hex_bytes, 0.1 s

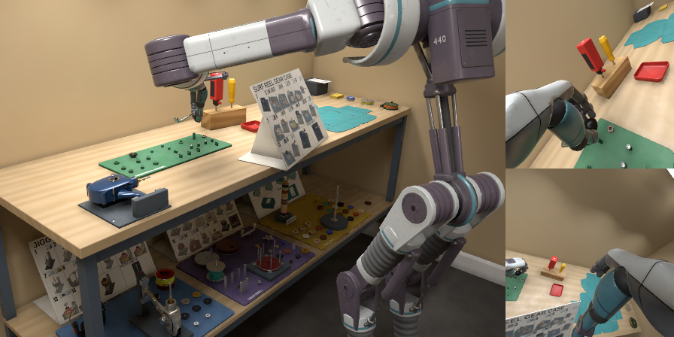R 165 18 1770, 0 100 0, -44 0 90, 119, tips 21 -14 152, 30 130 154, 6 130 155. L -192 481 1748, -3 100 8, 23 9 -97, 23, tips 22 -35 153, 34 -80 154, 9 -77 154. Base. Camera 584, 1 37 93, 100 -3 0

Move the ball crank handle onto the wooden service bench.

8008008008008008000008008008008008008008008008008008A77BE7C07DD7E6EE8800800800800800800800800800800800800
